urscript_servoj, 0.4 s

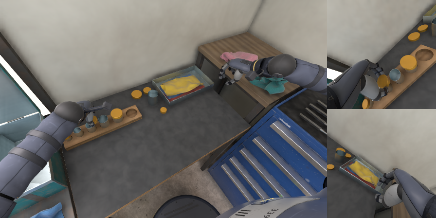R joints 75 67 -73 119 52 -59 48, 559 -252 214, 21 4 -98, 96 19 21, 23, tips 15 28 125, 24 66 126, 6 65 125, -10 40 66, -21 39 60. L joints 65 64 -75 99 52 -55 46, 592 339 94, 1 -1 -100, -100 -3 -1, 33, tips 15 -23 124, 24 -71 125, 6 -72 125, -10 -42 56, -22 -41 51. Torso joints 687. Base. Camera 170 213 665, 55 -26 -80, -33 -94 8
servoj([1.3007, 1.1735, -1.2686, 2.0803, 0.9072, -1.0266, 0.8366]) # right
rq_move(195) # right
set_thumb([0.015, 0.028, 0.125]) # right
set_index([0.024, 0.066, 0.126]) # right
set_middle([0.006, 0.065, 0.125]) # right
set_ring([-0.010, 0.040, 0.066]) # right
set_little([-0.021, 0.039, 0.060]) # right
servoj([1.1286, 1.1111, -1.3007, 1.7332, 0.9119, -0.9616, 0.7987]) # left
rq_move(166) # left
set_thumb([0.015, -0.023, 0.124]) # left
set_index([0.024, -0.071, 0.125]) # left
set_middle([0.006, -0.072, 0.125]) # left
set_ring([-0.010, -0.042, 0.056]) # left
set_little([-0.022, -0.041, 0.051]) # left
set_torso([0.687])
set_base([0.000, 0.000, 0.0000])

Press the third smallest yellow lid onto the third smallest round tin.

set_thumb([0.015, 0.027, 0.124]) # right
servoj([1.1010, 1.1385, -1.3023, 1.7135, 0.9215, -0.9116, 0.7695]) # left
rq_move(207) # left
set_thumb([0.016, -0.037, 0.121]) # left
set_index([0.023, -0.063, 0.123]) # left
set_middle([0.006, -0.065, 0.123]) # left
set_little([-0.021, -0.041, 0.051]) # left
set_base([0.000, 0.000, -0.0001])
